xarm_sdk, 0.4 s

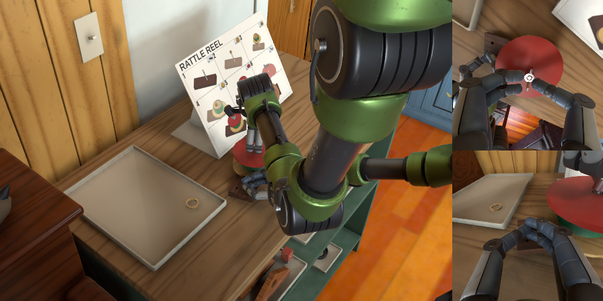R 495 127 40, 72 60 -35, 64 -77 1, 0, tips 0 -3 145, 12 5 147, -12 4 145. L 562 69 105, 0 0 -100, 81 -59 0, 12, tips 0 15 130, 12 -14 130, -12 -15 130. Base. Camera -257 569 941, 67 -33 -67, -44 -90 0
right.set_servo_cartesian([495.2, 127.2, 40.0, 178.6, -69.4, 41.4])
right.set_gripper_position(0)
right.move_thumb(0.0, -3.2, 144.6)
right.move_index(11.5, 5.1, 146.5)
right.move_middle(-11.5, 3.9, 144.8)
left.set_servo_cartesian([561.5, 69.4, 105.1, 180.0, 0.2, 54.2])
left.set_gripper_position(78)
left.move_thumb(0.0, 14.6, 129.9)
left.move_index(11.5, -13.5, 129.9)
left.move_middle(-11.5, -14.7, 129.8)
base.move(0.0, 0.0, 0.0)

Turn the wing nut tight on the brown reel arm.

right.set_servo_cartesian([492.4, 127.0, 26.7, 179.4, -68.2, 40.6])
right.move_thumb(0.0, -2.0, 143.9)
right.move_index(11.5, 3.3, 146.1)
right.move_middle(-11.5, 3.3, 146.0)
left.set_servo_cartesian([542.9, 77.1, 115.4, 180.0, 0.2, 54.2])
left.set_gripper_position(457)
left.move_thumb(0.0, 42.8, 143.4)
left.move_index(11.5, -43.5, 145.9)
left.move_middle(-11.5, -44.8, 146.6)
base.move(0.1, 0.2, 0.0)
